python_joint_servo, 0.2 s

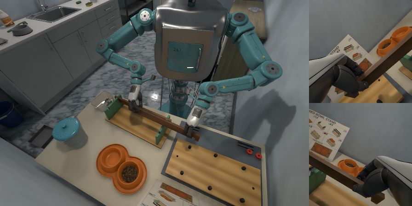R joints 50 56 -69 128 10 -70 97, 485 -192 178, 28 26 -92, 94 -27 21, 7, tips 15 35 125, 20 57 126, 4 57 125. L joints 71 33 -82 102 26 -60 64, 564 77 176, 20 -6 -98, -94 27 -21, 7, tips 15 -35 125, 22 -57 125, 5 -58 125. Torso joints 336. Base. Camera 924 13 787, -63 -17 -76, -22 97 -3
right.servo_j([0.875, 0.976, -1.208, 2.229, 0.181, -1.216, 1.696])
right.gripper.move(0.007)
right.move_thumb(0.015, 0.035, 0.125)
right.move_index(0.020, 0.057, 0.126)
right.move_middle(0.004, 0.057, 0.125)
left.servo_j([1.236, 0.571, -1.438, 1.774, 0.448, -1.056, 1.121])
left.gripper.move(0.007)
left.move_thumb(0.015, -0.035, 0.125)
left.move_index(0.022, -0.057, 0.125)
left.move_middle(0.005, -0.058, 0.125)
torso.move(0.336)
base.move(0.000, 0.000, 0.000)

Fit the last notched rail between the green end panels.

right.servo_j([0.877, 1.160, -1.175, 2.215, 0.334, -1.044, 1.643])
right.gripper.move(0.000)
right.move_thumb(0.017, 0.052, 0.119)
right.move_index(0.020, 0.045, 0.121)
right.move_middle(0.004, 0.053, 0.123)
left.servo_j([1.267, 0.391, -1.445, 1.667, 0.494, -1.153, 1.124])
left.gripper.move(0.000)
left.move_thumb(0.017, -0.051, 0.118)
left.move_index(0.021, -0.047, 0.122)
left.move_middle(0.005, -0.054, 0.124)
